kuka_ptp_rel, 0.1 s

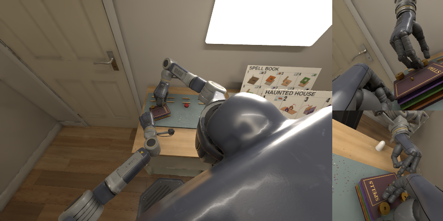R joints 54 69 -73 49 97 -105 -114, 479 -369 74, 0 0 -100, -34 94 0, 38, tips 15 21 125, 23 73 126, 6 74 126, -10 40 66, -21 39 60. L joints -19 34 -70 73 -46 -57 94, 453 -243 54, 54 -37 -76, -73 24 -64, 0, tips 21 -44 80, 18 -46 124, 6 -43 74, -10 -40 66, -22 -39 60. Torso joints 573. Base. Head -41 52. Camera 90 -52 628, 46 -41 -79, -66 -75 0

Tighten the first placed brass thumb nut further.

R: GRIP(37.9)
L: GRIP(0.2)
